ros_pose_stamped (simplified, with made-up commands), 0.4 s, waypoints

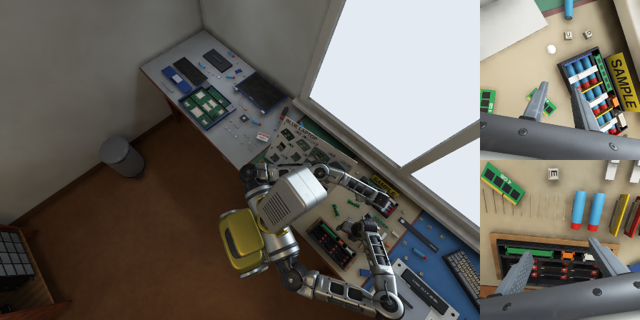R 410 -169 78, 0 0 -100, 63 -78 0, 83. L 579 -18 101, 26 34 -90, 94 -28 17, 35. Base. Camera -107 -108 1268, 13 39 -91, 93 -36 -2
right_pose: {position: {x: 0.4104, y: -0.1691, z: 0.0776}, orientation: {x: -0.942, y: -0.334, z: -0.001, w: 0.002}}
right_gripper: {position: 0.0827}
left_pose: {position: {x: 0.5792, y: -0.0183, z: 0.1011}, orientation: {x: -0.773, y: -0.596, z: -0.212, w: 0.054}}
left_gripper: {position: 0.0350}
base: {forward: 0.0000, left: 0.0000, turn_left: 0.000}

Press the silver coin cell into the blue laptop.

left_pose: {position: {x: 0.5930, y: 0.0661, z: 0.0688}, orientation: {x: -0.871, y: -0.417, z: -0.233, w: 0.114}}
base: {forward: -0.0001, left: 0.0000, turn_left: 0.000}
